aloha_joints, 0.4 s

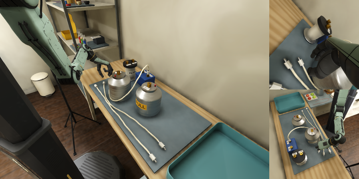R joints -26 15 84 -39 -95 57, 581 101 130, -18 -19 -97, 75 -66 -1, 36, tips 20 28 148, 31 84 150, 8 84 150, -13 48 80. Torso joints 790. Base. Camera -218 -505 712, 73 31 -61, 38 -92 -2
[-0.450, 0.264, 1.462, -0.681, -1.652, 1.003, 0.32, 0.020, 0.028, 0.148, 0.031, 0.084, 0.150, 0.008, 0.084, 0.150, -0.013, 0.048, 0.080, 0.790, 0.000, 0.000, 0.000]

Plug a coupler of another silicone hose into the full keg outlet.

[-0.480, 0.204, 1.455, -0.650, -1.547, 1.359, 0.32, 0.020, 0.028, 0.149, 0.031, 0.084, 0.150, 0.008, 0.084, 0.150, -0.013, 0.049, 0.079, 0.790, 0.000, 0.000, 0.000]
